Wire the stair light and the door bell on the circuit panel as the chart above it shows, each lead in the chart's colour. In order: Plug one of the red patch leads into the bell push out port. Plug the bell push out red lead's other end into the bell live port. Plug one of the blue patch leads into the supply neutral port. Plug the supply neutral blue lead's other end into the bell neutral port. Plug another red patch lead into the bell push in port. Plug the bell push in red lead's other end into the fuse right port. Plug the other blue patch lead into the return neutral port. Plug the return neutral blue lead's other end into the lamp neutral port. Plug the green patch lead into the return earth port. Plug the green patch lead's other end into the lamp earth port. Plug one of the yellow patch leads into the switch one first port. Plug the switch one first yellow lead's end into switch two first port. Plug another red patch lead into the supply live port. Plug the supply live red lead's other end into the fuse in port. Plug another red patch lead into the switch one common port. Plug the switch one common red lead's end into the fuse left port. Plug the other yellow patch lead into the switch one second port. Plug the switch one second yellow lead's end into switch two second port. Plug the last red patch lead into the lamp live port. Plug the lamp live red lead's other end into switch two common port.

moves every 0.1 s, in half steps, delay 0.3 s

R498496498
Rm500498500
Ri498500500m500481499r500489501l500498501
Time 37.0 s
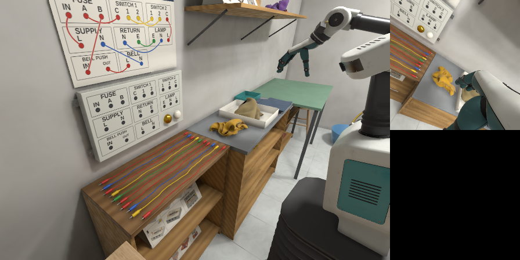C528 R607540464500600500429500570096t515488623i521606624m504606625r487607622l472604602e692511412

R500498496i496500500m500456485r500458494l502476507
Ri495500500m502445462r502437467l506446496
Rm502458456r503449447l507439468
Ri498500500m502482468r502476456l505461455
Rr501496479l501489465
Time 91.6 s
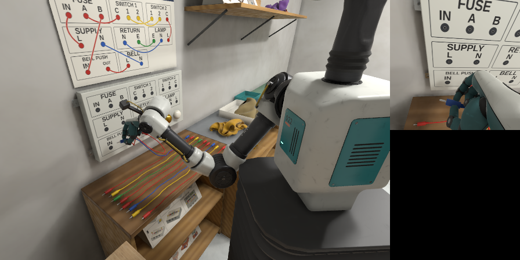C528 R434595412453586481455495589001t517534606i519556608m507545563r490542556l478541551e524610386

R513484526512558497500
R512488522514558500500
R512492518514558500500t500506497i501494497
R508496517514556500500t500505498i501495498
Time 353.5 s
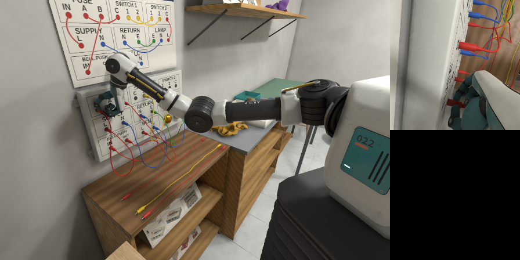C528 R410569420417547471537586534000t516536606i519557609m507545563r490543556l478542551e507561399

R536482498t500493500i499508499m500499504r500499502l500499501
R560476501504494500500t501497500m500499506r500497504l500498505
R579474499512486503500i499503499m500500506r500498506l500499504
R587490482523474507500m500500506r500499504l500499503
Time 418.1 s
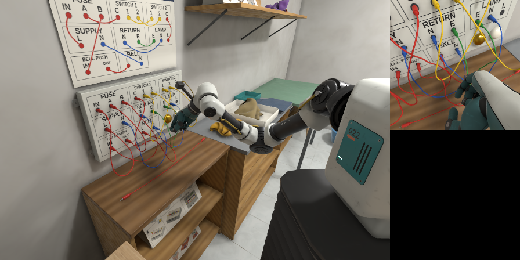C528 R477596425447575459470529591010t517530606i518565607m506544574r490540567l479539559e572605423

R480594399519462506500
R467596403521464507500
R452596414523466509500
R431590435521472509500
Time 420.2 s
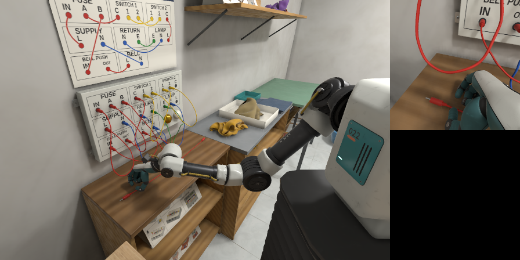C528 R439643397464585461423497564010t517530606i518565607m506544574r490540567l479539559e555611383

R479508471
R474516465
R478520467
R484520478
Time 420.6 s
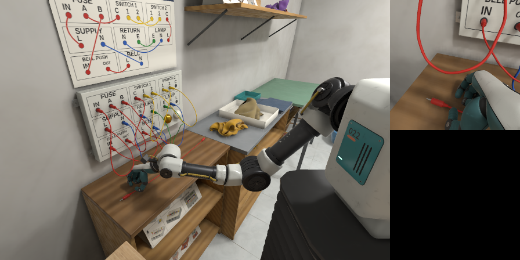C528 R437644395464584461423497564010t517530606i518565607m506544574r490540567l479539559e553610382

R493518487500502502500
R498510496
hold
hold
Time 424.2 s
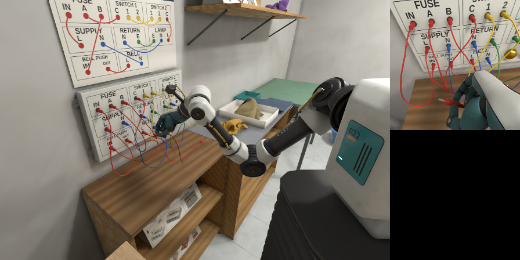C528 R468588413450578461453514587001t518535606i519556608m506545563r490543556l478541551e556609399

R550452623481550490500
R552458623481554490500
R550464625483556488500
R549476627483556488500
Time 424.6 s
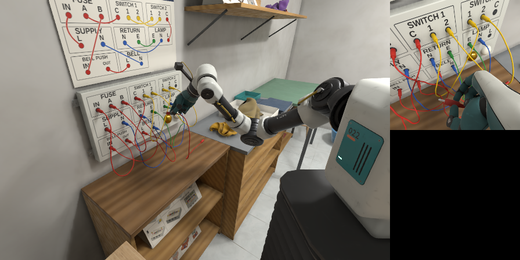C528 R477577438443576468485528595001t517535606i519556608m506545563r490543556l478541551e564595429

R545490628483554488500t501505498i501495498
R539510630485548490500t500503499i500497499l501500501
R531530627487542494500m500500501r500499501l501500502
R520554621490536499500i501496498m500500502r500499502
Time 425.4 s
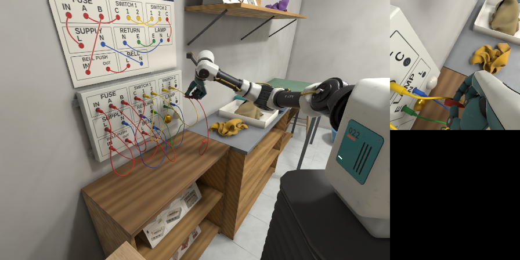C528 R493582493437577492549548573001t517534606i519556608m506545565r490542558l478541552e580567453

R453522521i501493496
R467504504502498500500
hold
R498496496502500500500t501506497i501494497
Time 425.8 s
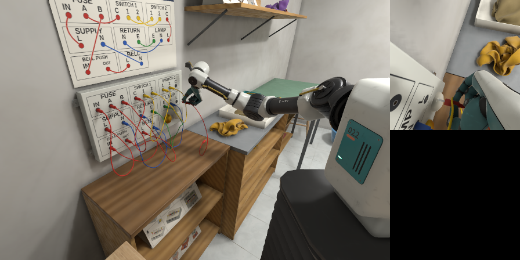C528 R485592505434575496553551568001t517535607i518556608m506545563r490543557l478541552e565574445

Rt501504498i501496498
Rm500500501r500499501l501500501
Rm500500502r500499502
Rm500500503l501499502
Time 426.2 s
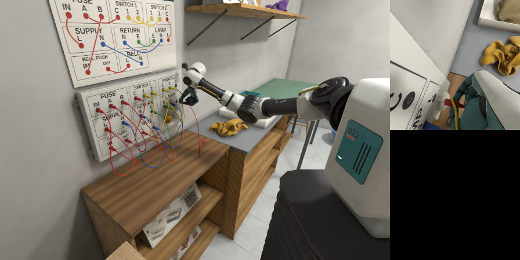C528 R483592505434575496552550569001t517535607i518556608m506545563r490543556l478541551e562574443

hold
hold
R500496498496506496500
R496494500495512493500
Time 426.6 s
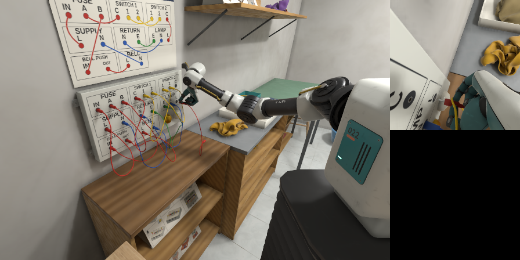C528 R483592505434575496552550569001t518534607i519556608m506544565r490542558l479541553e562575443

R490494499496510496500
R492496499498506498500r500500501
R496496502
R498494502
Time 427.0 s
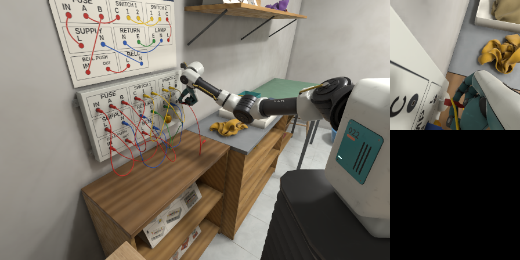C528 R482592506436577497557550565001t518534607i519556608m506545566r490542559l479540553e557573441

R500494502m500499501
R498496500
hold
R500496498
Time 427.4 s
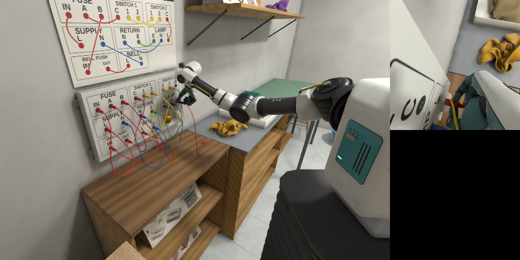C528 R481592507436577498558550564001t518534607i519556608m506544566r490542559l479540554e553571439

Rm500501499r500500499
Rt501505498i501495497m500501498l500501499
Rt501506497i501494497r500501498
Rt501507497m500500498r500501498l500501498
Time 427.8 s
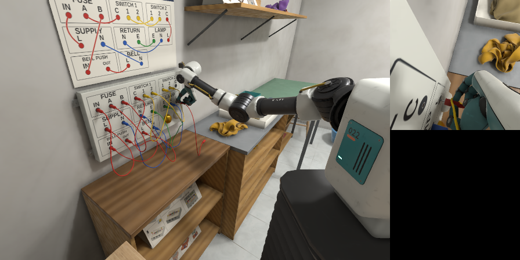C528 R480592507436577498558550564000t517534606i519556608m506544567r490542559l479540554e552571438

R500496498t501512494i502489494m500500499l500500499
R498498500500498500500t502517490i503484489
R496498502t503519489i503482488m500500499
R496496502500498500500r500500499
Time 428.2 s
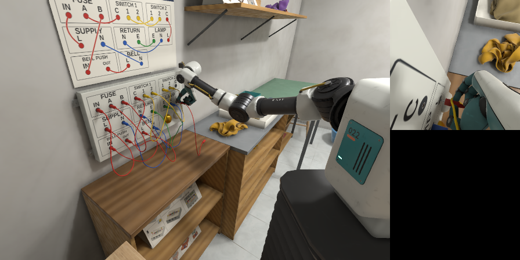C528 R480592507436577498558550564001t517535606i519556608m506544564r490543557l478541552e552571438

R494498501l500501499
R494498503
R494498503m500501499
R494496503
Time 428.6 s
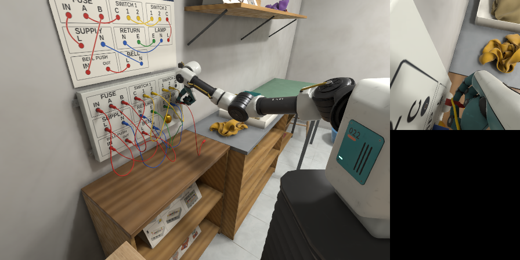C528 R480592507437577497558550565000t516535606i519556609m507544564r490543557l478541552e551570438

R491498505
R489498505
hold
R492498503
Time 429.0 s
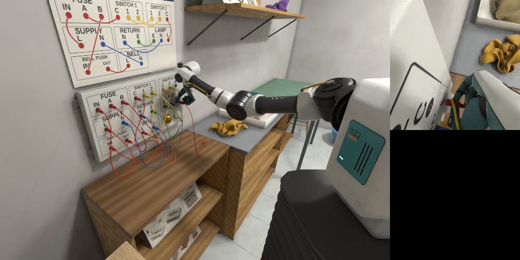C528 R479592508437577497558550564000t516535606i519556609m506545563r490543556l478542551e549568437

hold
hold
hold
hold
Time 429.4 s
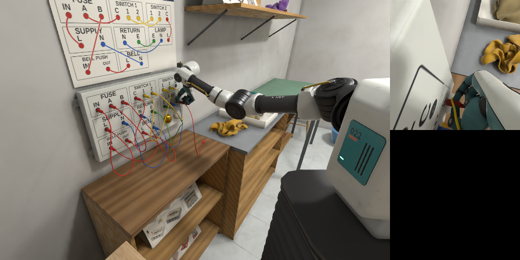C528 R478592509436577497558550565000t515535606i519556608m506545563r490543556l478542551e547566436

R502496498
R506494497t504513493i503488492m500499503r500499502l500499501
Rt502502499i500499496m500498507r500497504l501498505
R506494497t501495501i499507499m500499507r500498506
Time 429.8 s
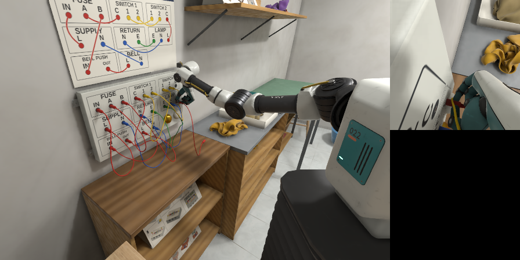C528 R478592509436577497558550565000t515535606i519556608m506545563r490543556l478542551e547566436

R515490492t501494502i499509500
R528486485t502493502i499509501m500500502r500500503l500500502
R547478475t501497499i500504500m500500502r500500502l500500502
R566468470i500501500m500500504r500500502
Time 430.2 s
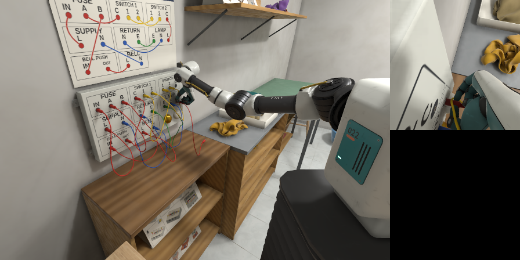C528 R478592508436577497558550565004t517533607i518560607m507544569r490540561l478540555e548567437

R582462473503494492500t500501499i500499500r500500502l500500502
R591464483508486485500r500500502
R573482495513476475500i500499500r500500502
R546504505518468470500
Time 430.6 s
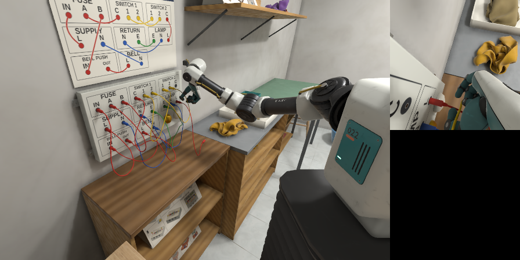C528 R488588504437577498558549565011t518529606i518566608m507544573r490540564l478540557e561573443

R516524514520464468500l501499501
R500534518522462468500
R490538517522464468500
R486540516522466470500
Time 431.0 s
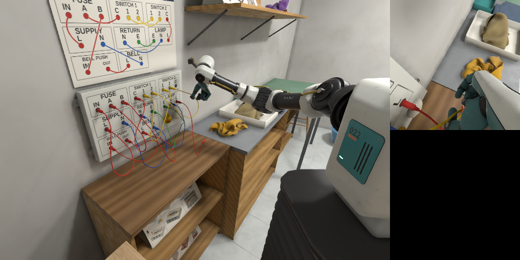C528 R501586504452587497553532579010t518529607i518565608m507544574r490540566l478540559e579568453

R484536512519470474500
R487528511516476480500
R491516505512486487500
hold
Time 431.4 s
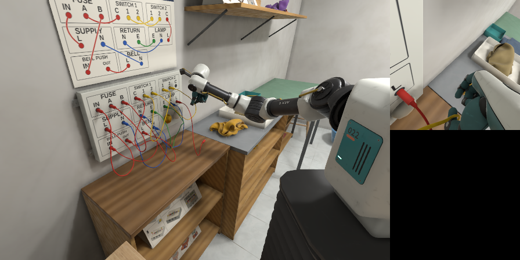C528 R500595508472596500535511593010t518529607i518565608m507544574r490540566l479539560e571576447

hold
R502496498
hold
hold
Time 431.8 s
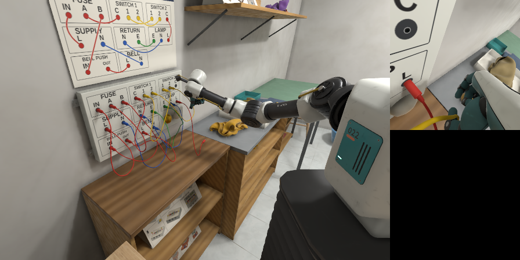C528 R498599510480598504527502596010t518529607i518565608m507544574r490540566l479539560e566580443

hold
hold
R504496496
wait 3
B501499496
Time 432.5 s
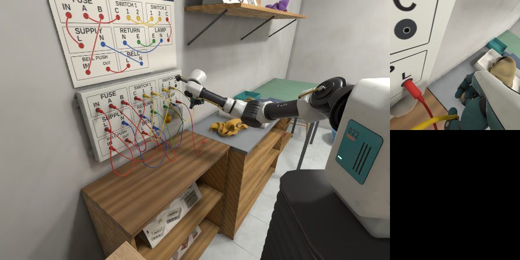C528 R498599510479598504528502596010t518529607i518565608m507544574r490540566l479539560e566580443

B505495484
R502496498 B511491470
B513489463
Rt499500500 B511491469
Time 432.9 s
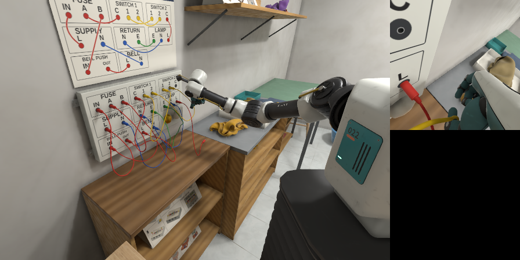C528 R500599511479598504529502596010t518529607i518565608m507544574r490540566l479539560e567580443

B505495484
hold
Rt497502499
hold
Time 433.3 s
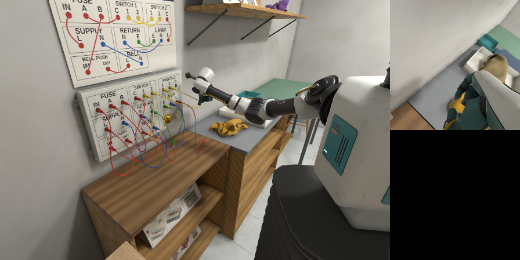C528 R511599525480598506538502593011t519528607i518565608m507544574r490540566l479539560e573579451

hold
Rt497502499
hold
Rt497503499
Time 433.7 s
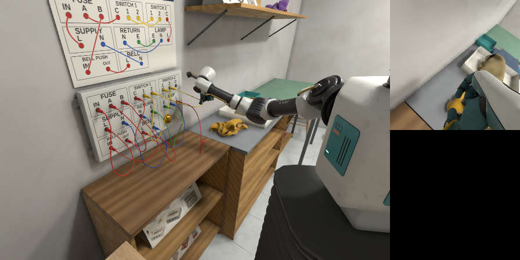C528 R513598524480598506538502593011t519528607i518565608m507544574r490540566l479539560e573579451

Rt497503499
hold
Rt497503499
R502496498
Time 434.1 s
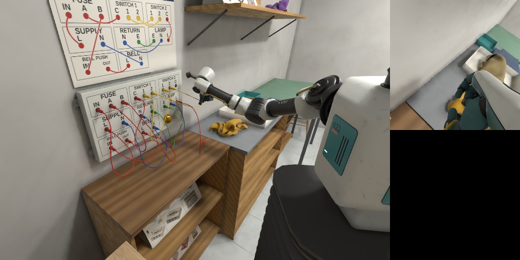C528 R512598524480598506538502593011t518528606i518565608m507544574r490540566l479539560e573580451

hold
R504498498t498503499
hold
hold
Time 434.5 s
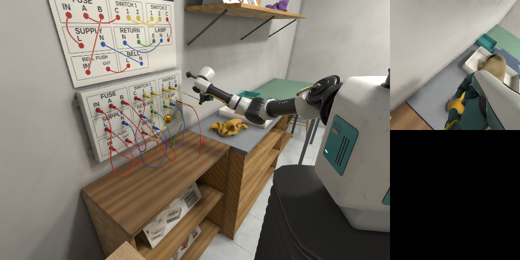C528 R512598524480598506538502593011t517529606i518565608m507544574r490540566l479539560e572579450

R500490486498500504500t497492501i498511500
R495482473493500505500t495483508i497521511
R490476467491500507500t494475513i498517511
R488472464491500507500t496477511
R488470462489500509500t499487505i500504503
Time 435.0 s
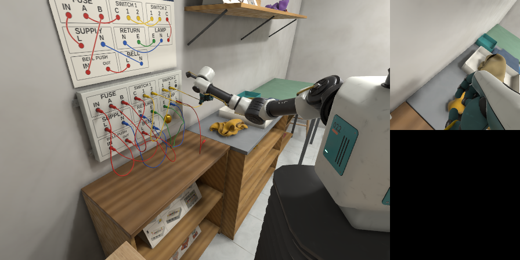C528 R511597523479598505538504592017t515525607i517570608m507544574r490540566l479539560e573579451

R491470461489498509500t502500501
R496468463489500509500t503505500i500502501
R500468464489500509500t504505500
R502468464487500509500
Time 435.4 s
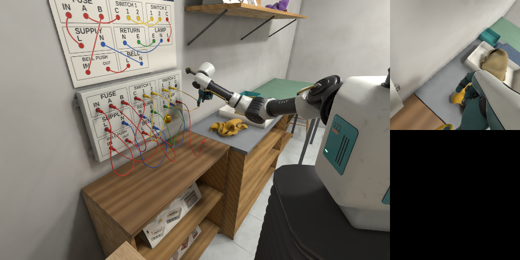C528 R509592516474596498538512592049t511501619i515586620m507544574r490540566l479539560e573578451

R502468466487500509500
R504464468489500507500
R507462473491500505500
R509460475493498505500
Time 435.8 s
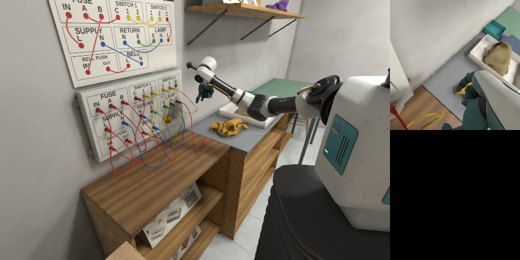C528 R508588509468595492537520591044t515506619i515587620m507544574r490540566l479539560e576576453

R511460479496498504500
R510464481496500504500
R510470483
R505480489498500502500
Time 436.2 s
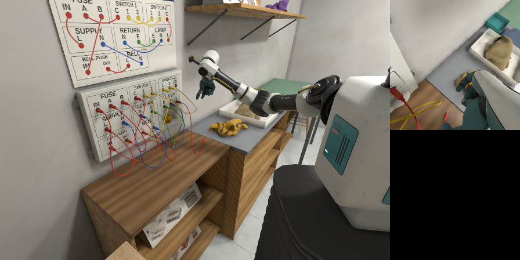C528 R509580503464592485535528589044t515507619i515587620m507544574r490540566l479539560e580571457

R503490494
hold
hold
hold
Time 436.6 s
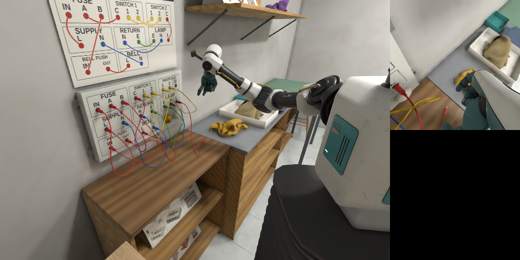C528 R510575501463591484535530589044t515507619i515587620m507544574r490540566l479539560e581569458

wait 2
R500496498
hold
R498496496
R500496496
hold
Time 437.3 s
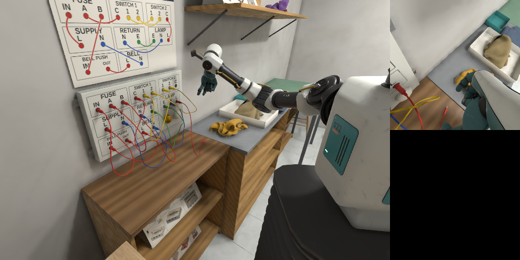C528 R510575501463591484535530589044t515507619i515587620m507544574r490540566l479539560e581569458

hold
R501508494504492496500t500507492i501488487
R501520492509484493500t501512487
R501534488514474488500t501511489i501490490
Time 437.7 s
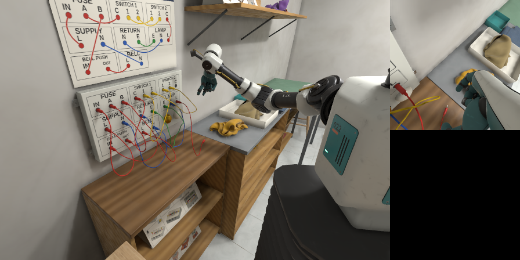C528 R510575501463591484535530589044t515507619i515587620m507544574r490540566l479539560e581569458

R502544484516468484500t501509494i501492498
R503554478521460478500t501509498i501490500
R503558472525456475500t501510499i501495500
R506560468525452473500t501506500i501498500
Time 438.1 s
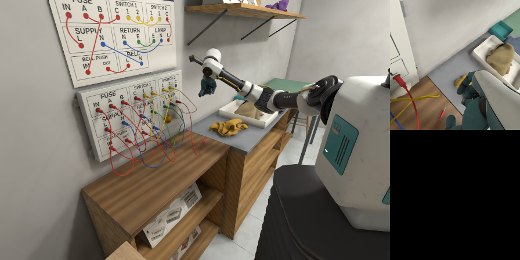C528 R510581499471595486524522594026t516518608i516574608m507544574r490540566l479539560e584570458

R510560467523452473500t500499499i501496498m500500499r500500499l500500499
R512560467523452473500t500498500i500497500m500500501r499500500l500499500
R514558467523452473500t500501500l500500501
R514558469523450473500m500500501l500500501
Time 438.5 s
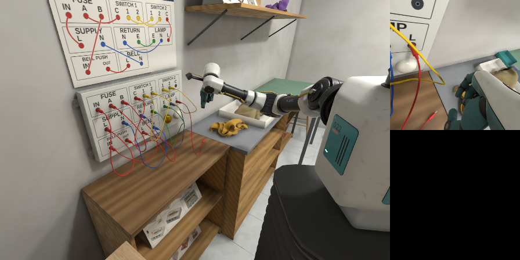C528 R512594495492600496496504600012t517528607i518567608m507544574r490540566l479539560e590575457

R513558471523450473500t500504499i500496499m500500499r500500499l500501500
R513558475523450473500t501509496i502491495m500500497r501500497l501500497
R513560477523450475500t500501500i500501500m499500500r501500500l501500500
R510558481521450474500m500500501r500500501l500500501
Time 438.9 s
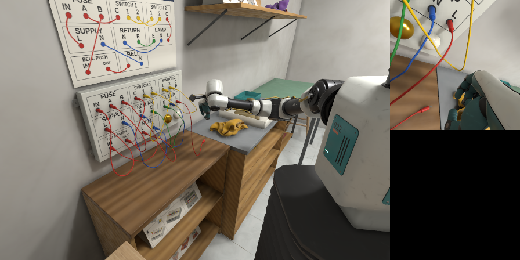C528 R515608489512598516457491590010t517529606i518564608m507544574r490540566l479539560e600582454

R510560485521450474500m500500502
R507560491521450474500t500498501
R502564496521450474500
R493564507521454478500
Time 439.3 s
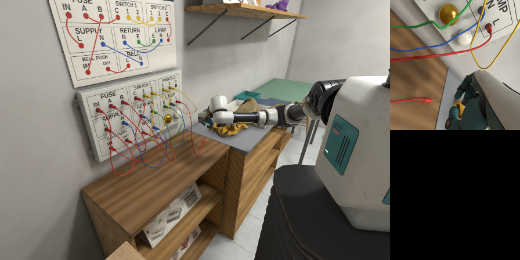C528 R518619486520592534430489571008t517531606i518563607m506544574r490540566l479539560e605586451

R483562522518462482500
R476550533509478489500
R471534537
R479514526
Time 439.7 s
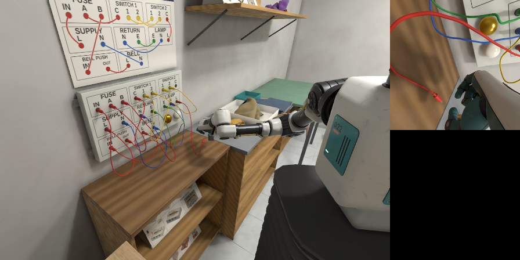C528 R518632488520582553410495543010t517530606i518564608m506544574r490540566l478539560e610594445

R491502509
hold
hold
R502506502510500497500
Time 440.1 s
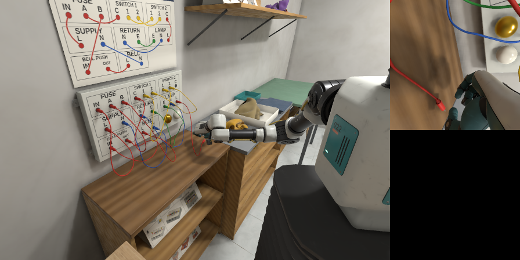C528 R513638494520580557407497537010t517530606i518564608m506544574r490540566l478539560e604601440

R503516506519500494500
R503526506523500493500
R503526508523500491500
R505528509521502492500
